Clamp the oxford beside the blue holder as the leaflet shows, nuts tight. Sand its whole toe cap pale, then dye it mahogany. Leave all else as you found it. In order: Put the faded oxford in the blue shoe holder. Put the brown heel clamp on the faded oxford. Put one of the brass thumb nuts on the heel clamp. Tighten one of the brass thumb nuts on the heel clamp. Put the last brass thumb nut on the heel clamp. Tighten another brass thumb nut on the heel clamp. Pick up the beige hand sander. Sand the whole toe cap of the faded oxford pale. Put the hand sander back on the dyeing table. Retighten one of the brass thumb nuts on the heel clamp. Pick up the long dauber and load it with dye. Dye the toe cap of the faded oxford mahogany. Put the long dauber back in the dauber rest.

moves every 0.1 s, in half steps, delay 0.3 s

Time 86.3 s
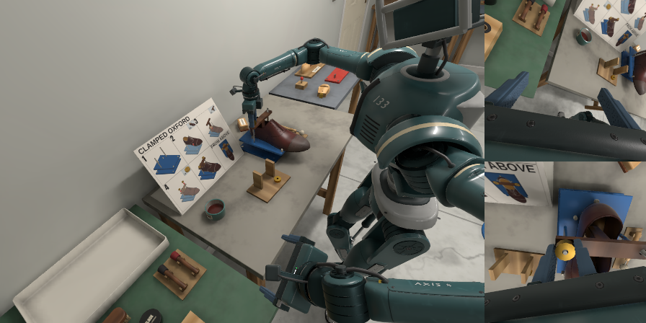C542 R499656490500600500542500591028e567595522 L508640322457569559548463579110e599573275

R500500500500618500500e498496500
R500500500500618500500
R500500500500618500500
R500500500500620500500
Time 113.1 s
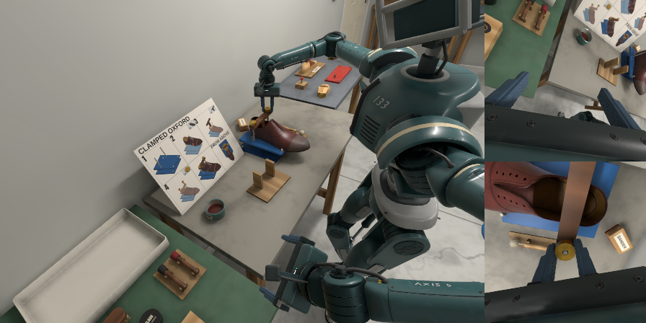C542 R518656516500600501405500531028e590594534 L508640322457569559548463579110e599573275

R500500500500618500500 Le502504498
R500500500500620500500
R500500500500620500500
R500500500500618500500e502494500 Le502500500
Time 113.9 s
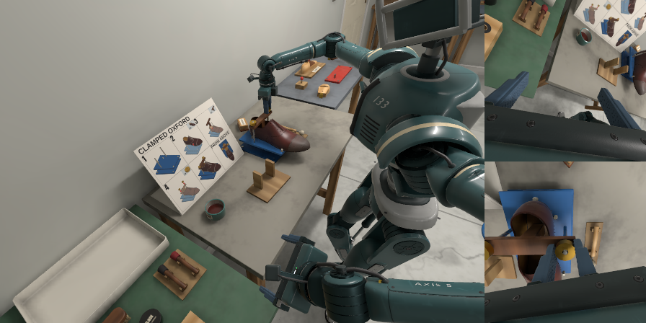C542 R518656516500600501558499581028e590594534 L508640322457569559548463579110e599574275

R500500500500620500500e502496498
R500500500500620500500
R500500500500618500500
R500500500500618500500
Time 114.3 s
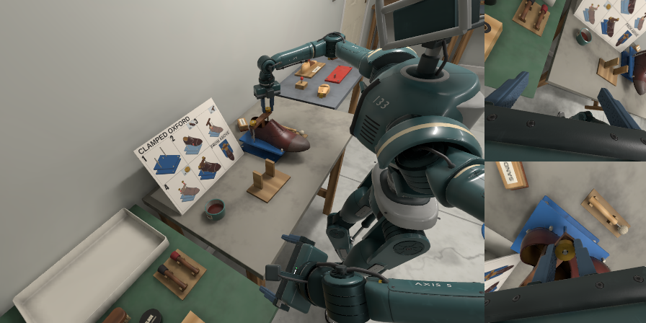C542 R518656516500600500599500517028e590595534 L508640322457569559548463579110e599574275

R500500500500610500500
R500500500500568500500
R500500500500526500512
hold
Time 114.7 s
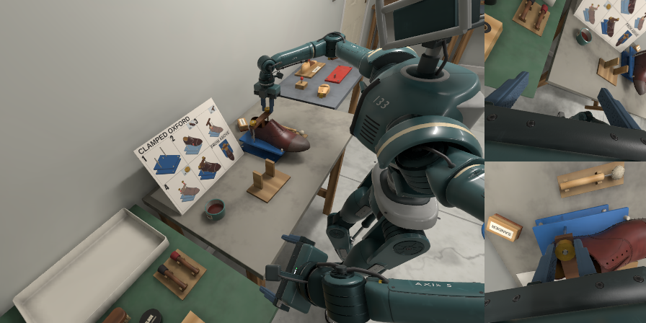C542 R518656516500600500575500434028e590595534 L508640322457569559548463579110e599574275

hold
hold
R500500500500492500500
R500500500500450500500e500492500 Le500502500
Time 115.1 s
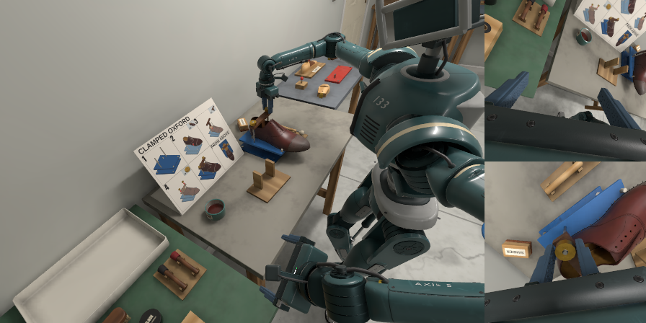C542 R518656516500600500552500414037e590595534 L508640322457569559548463579110e599574275

R500500500500406500500
R500500500500388500500
R500500500500382500500
R500500500500382500500
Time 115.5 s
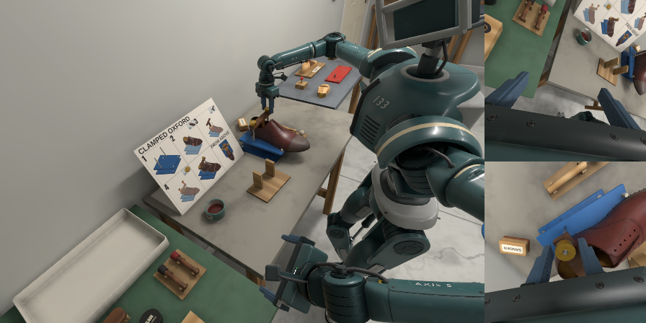C542 R518656516500600500565500424040e590594534 L508640322457569559548463579110e599574275

R500500500500380500500
R500500500500382500500e502496500
R500500500500382502500
R500500500500382502500
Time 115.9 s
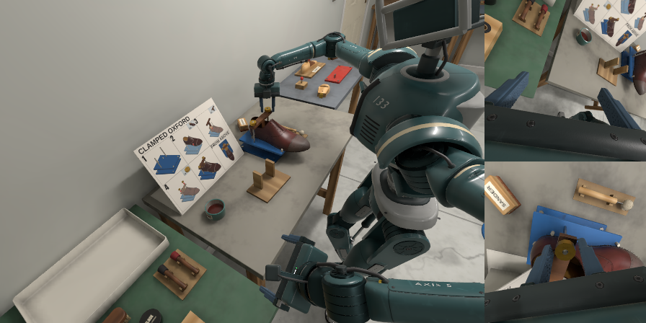C542 R518656516500600500599500510040e590595534 L508640322457569559548463579110e599574275

R500502500500382500500
R500500500500382500500e498496500 Le500500502
R500500500500382500500
R500498500500382500500
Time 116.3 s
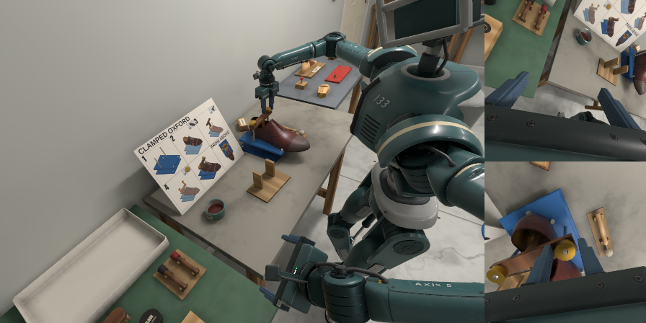C542 R518656516500600500564500577040e590595534 L508640322457569559548463579110e599573275

R500500500500380500500
R500500500500380500500
R500500500500382500500e500498500
R500500500500382500500
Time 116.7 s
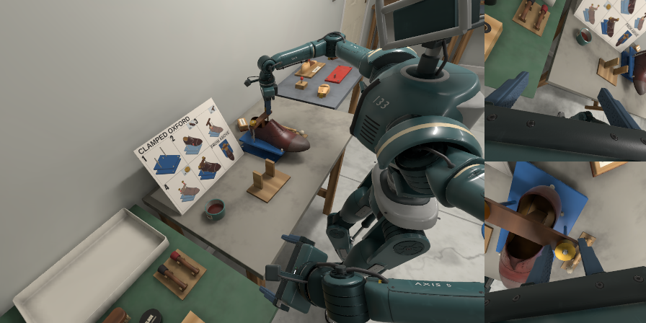C542 R518656516500600500481500598040e590595534 L508640322457569559548463579110e599573275

R500500500500382500500
R500500500500382500500
R500500500500380500500e500496500 Le500500502
R500500500500382500500
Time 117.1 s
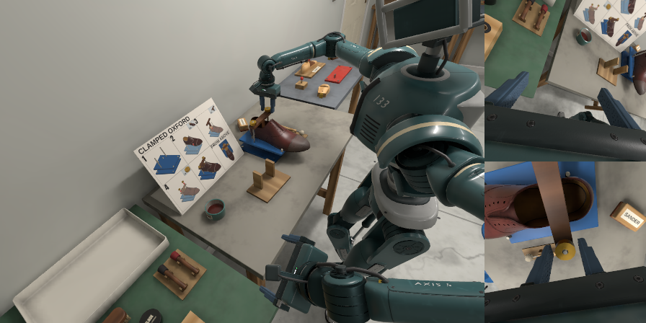C542 R518656516500600500412500547040e590595534 L508640322458569559548463579110e599573275

R500500500500382500500
R500500500500380500500
R500500500500380500500
R500500500500382500500e500496502
